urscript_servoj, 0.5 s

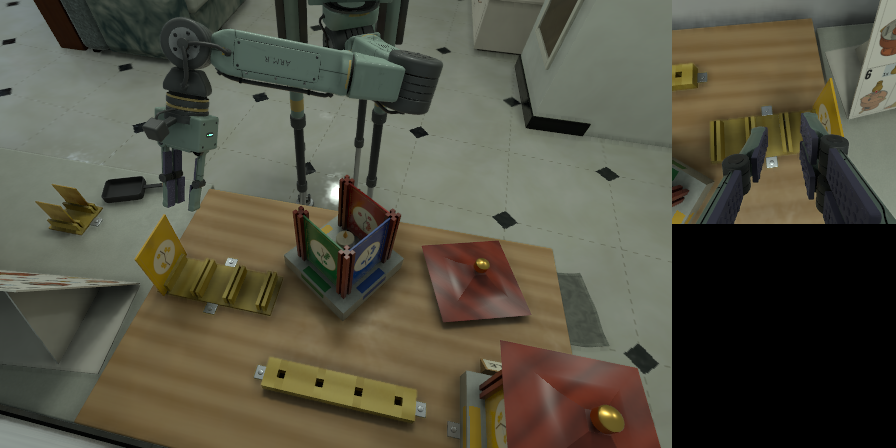R joints -14 105 74 106 100 88 -67, 681 -360 247, 46 -24 -86, -44 -90 2, 28. Torso joints 618. Base. Camera 1129 -158 724, -60 9 -79, 13 99 2
servoj([-0.2469, 1.8266, 1.2867, 1.8464, 1.7412, 1.5420, -1.1706])
rq_move(195)
set_torso([0.618])
set_base([0.000, 0.000, 0.0000])

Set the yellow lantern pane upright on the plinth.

servoj([-0.0074, 1.7960, 1.4603, 1.7284, 1.8600, 1.5212, -1.4020])
set_base([0.000, 0.000, -0.0001])
